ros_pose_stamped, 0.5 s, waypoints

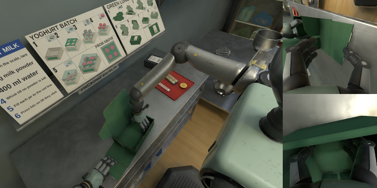R 520 -36 20, -1 0 -100, -100 -2 1, 76, tips 0 -48 145, 23 46 147, 0 46 147, -23 46 147. L 467 271 50, 11 -77 -62, -8 62 -78, 72, tips 0 46 145, 23 -44 147, 0 -43 147, -23 -44 147. Base. Camera 174 314 886, 44 -49 -76, -77 -63 -4
right_pose: {position: {x: 0.5204, y: -0.0357, z: 0.0200}, orientation: {x: 0.713, y: -0.701, z: -0.003, w: 0.003}}
right_gripper: {position: 0.0763}
right_thumb: {thumb_x: 0.0000, thumb_y: -0.0480, thumb_z: 0.1450}
right_index: {index_x: 0.0230, index_y: 0.0458, index_z: 0.1465}
right_middle: {middle_x: 0.0000, middle_y: 0.0460, middle_z: 0.1465}
right_ring: {ring_x: -0.0230, ring_y: 0.0459, ring_z: 0.1466}
left_pose: {position: {x: 0.4674, y: 0.2706, z: 0.0504}, orientation: {x: -0.060, y: 0.899, z: -0.432, w: 0.031}}
left_gripper: {position: 0.0718}
left_thumb: {thumb_x: 0.0000, thumb_y: 0.0461, thumb_z: 0.1445}
left_index: {index_x: 0.0230, index_y: -0.0440, index_z: 0.1468}
left_middle: {middle_x: 0.0000, middle_y: -0.0435, middle_z: 0.1470}
left_ring: {ring_x: -0.0230, ring_y: -0.0439, ring_z: 0.1469}
base: {forward: 0.0000, left: 0.0000, turn_left: 0.000}

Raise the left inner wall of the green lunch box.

right_pose: {position: {x: 0.5200, y: -0.0361, z: 0.0036}, orientation: {x: 0.712, y: -0.702, z: 0.002, w: 0.001}}
right_gripper: {position: 0.0804}
right_thumb: {thumb_x: 0.0000, thumb_y: -0.0542, thumb_z: 0.1451}
right_index: {index_x: 0.0230, index_y: 0.0465, index_z: 0.1474}
right_middle: {middle_x: 0.0000, middle_y: 0.0441, middle_z: 0.1470}
right_ring: {ring_x: -0.0230, ring_y: 0.0459, ring_z: 0.1478}
left_pose: {position: {x: 0.4694, y: 0.2599, z: 0.0474}, orientation: {x: -0.058, y: 0.896, z: -0.438, w: 0.030}}
left_gripper: {position: 0.0757}
left_thumb: {thumb_x: 0.0000, thumb_y: 0.0497, thumb_z: 0.1457}
left_index: {index_x: 0.0230, index_y: -0.0438, index_z: 0.1467}
left_middle: {middle_x: 0.0000, middle_y: -0.0438, middle_z: 0.1470}
left_ring: {ring_x: -0.0230, ring_y: -0.0448, ring_z: 0.1469}
base: {forward: 0.0000, left: 0.0001, turn_left: 0.000}
